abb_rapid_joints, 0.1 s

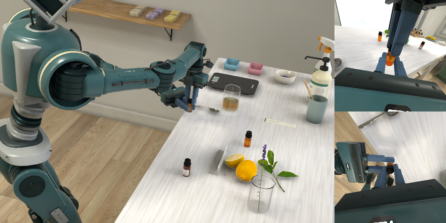R joints 84 0 -82 41 -100 90 13, 601 -31 94, 0 1 -100, 46 -89 -1, 20. L joints 51 13 -54 45 138 -56 80, 601 -29 60, 17 -98 -9, -99 -17 0, 21. Torso joints 421. Camera -399 -1580 994, 44 77 -46, 88 -46 8
T_ROB_R: MoveAbsJ [83.7,0.4,-82.3,41.1,-99.6,89.8,12.6], vmax, fine, tool0;
T_ROB_R: g_MoveTo 20.1;
T_ROB_L: MoveAbsJ [50.8,12.7,-54.1,44.7,137.8,-56.0,79.8], vmax, fine, tool0;
T_ROB_L: g_MoveTo 21.4;
Set_torso [420.5];

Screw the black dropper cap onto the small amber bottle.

T_ROB_R: MoveAbsJ [83.7,0.0,-82.0,40.7,-100.5,90.4,38.1], vmax, fine, tool0;
T_ROB_R: g_MoveTo 0.0;
T_ROB_L: MoveAbsJ [50.9,12.8,-54.3,44.9,137.7,-55.8,80.1], vmax, fine, tool0;
T_ROB_L: g_MoveTo 0.0;
